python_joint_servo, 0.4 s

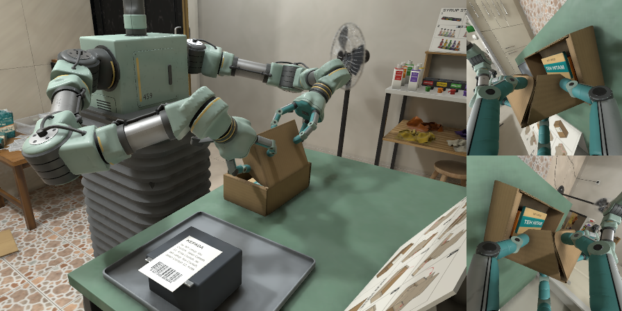R joints 69 42 -59 96 136 -82 -13, 511 -74 136, -5 80 -60, 15 60 78, 60, tips 0 -37 147, 34 19 147, -33 19 147. L joints 73 40 -65 88 145 -87 -21, 518 77 135, -14 -78 -61, -9 62 -78, 60, tips 0 37 146, 34 -19 147, -33 -19 147. Torso joints 293. Base. Camera 949 -736 454, -56 74 -38, 80 60 1
right.servo_j([1.198, 0.726, -1.031, 1.670, 2.381, -1.436, -0.225])
right.gripper.move(0.060)
right.move_thumb(0.000, -0.037, 0.147)
right.move_index(0.034, 0.019, 0.147)
right.move_middle(-0.033, 0.019, 0.147)
left.servo_j([1.281, 0.693, -1.136, 1.535, 2.533, -1.511, -0.369])
left.gripper.move(0.060)
left.move_thumb(0.000, 0.037, 0.146)
left.move_index(0.034, -0.019, 0.147)
left.move_middle(-0.033, -0.019, 0.147)
torso.move(0.293)
base.move(0.000, 0.000, 0.000)

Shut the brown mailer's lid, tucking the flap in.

right.servo_j([1.308, 0.740, -1.139, 1.977, 1.984, -1.494, 0.048])
right.gripper.move(0.056)
right.move_index(0.030, 0.018, 0.147)
right.move_middle(-0.032, 0.019, 0.146)
left.servo_j([1.374, 0.742, -1.225, 1.881, 2.088, -1.450, -0.153])
left.gripper.move(0.046)
left.move_thumb(0.000, 0.036, 0.147)
left.move_index(0.029, -0.018, 0.147)
left.move_middle(-0.032, -0.018, 0.146)
torso.move(0.292)
